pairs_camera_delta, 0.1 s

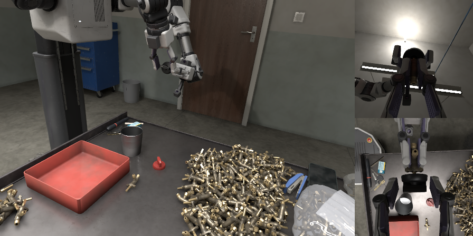R -41 -173 779, 12 70 71, 90 23 -38, 52. L -21 -175 822, -41 8 -91, 87 34 -36, 10. Camera 459, 7 -91 -42

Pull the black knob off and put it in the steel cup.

R: position x=-1 y=+0 z=-4 rotation rx=+6.0 ry=+1.5 rz=-2.2 | L: position x=+0 y=+0 z=+0 rotation rx=-10.4 ry=+2.1 rz=-23.1 grip=-10
